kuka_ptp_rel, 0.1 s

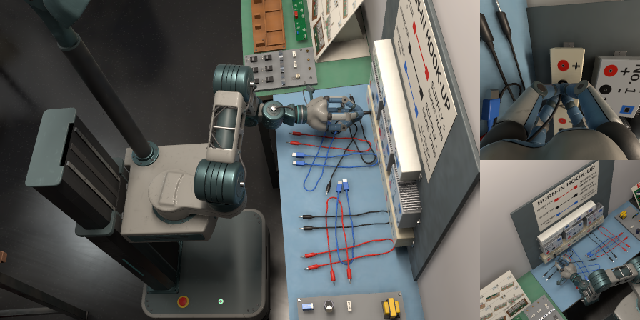R joints 10 -89 60 115 79 -13 128, 606 269 91, 98 6 -17, 17 -70 69, 0, tips 0 -6 158, 8 0 157, 0 12 158, -9 0 159. Torso joints 528. Base. Camera 469 -580 1377, -15 48 -87, 99 3 -16

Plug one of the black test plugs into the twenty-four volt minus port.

PTP_REL {A1 -0.09, A2 -0.74, A3 -0.08, A4 0.40, A5 0.24, A6 0.74, A7 0.52}
SET_thumb({thumb_x 0.0, thumb_y -1.0, thumb_z 0.4})
SET_index({index_x 0.3, index_y 0.0, index_z 1.2})
SET_middle({middle_x 0.0, middle_y 1.4, middle_z 0.6})
SET_ring({ring_x -1.4, ring_y 0.0, ring_z 0.7})
